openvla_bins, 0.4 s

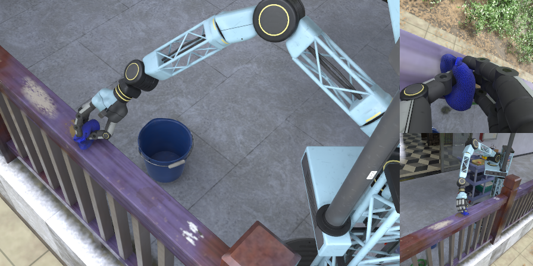R -375 -12 1565, -71 59 38, -68 -72 -14, 18, tips 0 -25 174, 30 2 177, 0 17 179, -30 7 178. Camera 2263, 6 -59 -81

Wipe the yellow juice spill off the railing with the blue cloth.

102 101 145 128 128 128 5 128 128 128 128 128 128 128 128 128 128 128 128
